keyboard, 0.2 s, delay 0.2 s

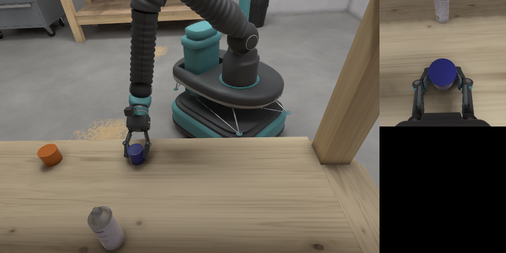R -212 586 535, -5 56 -83, -100 0 6, 52. Camera 613, -4 66 75, 100 6 0

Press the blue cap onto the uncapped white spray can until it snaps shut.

> a3 r26 s12 q4 x4
